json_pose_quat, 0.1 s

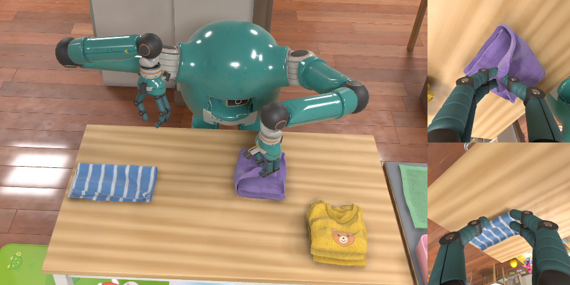R 401 -240 919, 20 0 -98, 49 87 10, 37, tips 0 -28 146, 12 27 147, -12 26 147. L 537 98 863, -16 -4 -99, -82 -54 15, 1, tips 0 12 147, 12 -7 147, -12 -6 148. Base. Camera 1650 -30 1993, -73 -1 -68, -4 100 2
{"right": {"position": [0.401, -0.240, 0.919], "rotation": [0.099, 0.258, 0.961, 0.025], "gripper": 0.037, "thumb": [0.000, -0.028, 0.146], "index": [0.012, 0.027, 0.147], "middle": [-0.012, 0.026, 0.147]}, "left": {"position": [0.537, 0.098, 0.863], "rotation": [0.054, 0.877, -0.474, -0.062], "gripper": 0.001, "thumb": [0.000, 0.012, 0.147], "index": [0.012, -0.007, 0.147], "middle": [-0.012, -0.006, 0.148]}, "base": [0.000, 0.000, 0.000]}

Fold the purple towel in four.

{"right": {"gripper": 0.038, "index": [0.012, 0.027, 0.146], "middle": [-0.012, 0.027, 0.146]}, "left": {"position": [0.542, 0.107, 0.858], "rotation": [0.079, 0.855, -0.508, -0.073], "gripper": 0.000, "thumb": [0.000, -0.002, 0.141], "index": [0.012, 0.003, 0.143], "middle": [-0.012, 0.004, 0.143]}}
